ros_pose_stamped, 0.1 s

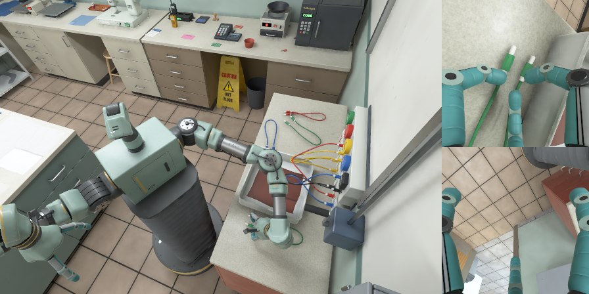R 218 -346 440, 0 0 -100, 57 82 0, 142, tips 0 -82 147, 71 41 147, -71 41 147. L 447 225 39, -57 7 -82, -81 9 57, 26, tips 0 21 133, 18 -11 132, -18 -11 132. Base. Camera 679 -77 1132, -50 35 -79, 66 75 -8
right_pose: {position: {x: 0.2179, y: -0.3456, z: 0.4402}, orientation: {x: 0.300, y: 0.954, z: 0.002, w: 0.000}}
right_gripper: {position: 0.1421}
right_thumb: {thumb_x: 0.0000, thumb_y: -0.0818, thumb_z: 0.1467}
right_index: {index_x: 0.0707, index_y: 0.0408, index_z: 0.1467}
right_middle: {middle_x: -0.0707, middle_y: 0.0408, middle_z: 0.1467}
left_pose: {position: {x: 0.4472, y: 0.2251, z: 0.0386}, orientation: {x: 0.635, y: -0.711, z: -0.225, w: 0.199}}
left_gripper: {position: 0.0260}
left_thumb: {thumb_x: 0.0000, thumb_y: 0.0211, thumb_z: 0.1329}
left_index: {index_x: 0.0177, index_y: -0.0109, index_z: 0.1323}
left_middle: {middle_x: -0.0180, middle_y: -0.0110, middle_z: 0.1321}
base: {forward: 0.0000, left: 0.0000, turn_left: 0.000}

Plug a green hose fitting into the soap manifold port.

right_pose: {position: {x: 0.2180, y: -0.3454, z: 0.4402}, orientation: {x: 0.300, y: 0.954, z: 0.001, w: 0.000}}
left_pose: {position: {x: 0.4466, y: 0.2251, z: 0.0365}, orientation: {x: 0.635, y: -0.712, z: -0.225, w: 0.199}}
left_gripper: {position: 0.0197}
left_thumb: {thumb_x: 0.0000, thumb_y: 0.0170, thumb_z: 0.1309}
left_index: {index_x: 0.0137, index_y: -0.0079, index_z: 0.1303}
left_middle: {middle_x: -0.0140, middle_y: -0.0080, middle_z: 0.1301}
base: {forward: 0.0001, left: 0.0000, turn_left: 0.000}
